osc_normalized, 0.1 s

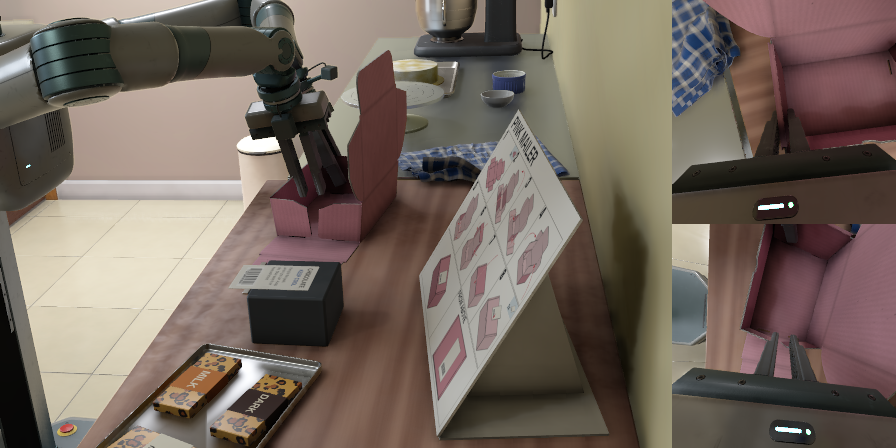R 649 -44 100, 15 24 -96, 99 0 15, 21. L 648 186 36, 41 -6 -91, -12 -99 1, 14. Base. Camera 1028 -1434 619, -22 90 -38, 98 21 -6

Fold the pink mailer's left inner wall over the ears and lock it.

[-0.025, 0.053, 0.042, -0.038, -0.052, 0.195, 1.00, -0.003, 0.001, 0.000, 0.000, 0.000, 0.000, 0.88, 0.000, 0.000, 0.000]
